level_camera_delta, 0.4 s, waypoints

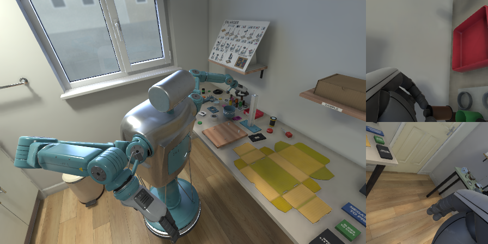R -113 499 235, 0 100 0, 83 0 -56, 96, tips 15 -12 123, 21 106 124, 4 106 125. L 436 682 1306, 18 90 40, -96 8 27, 7, tips 18 -31 106, 18 -62 108, 7 -45 63. Base. Camera 1541, -5 57 82, 100 9 0

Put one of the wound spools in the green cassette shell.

R500500500 L499504505503507509493t500496498i501505497m500500500 B500500500
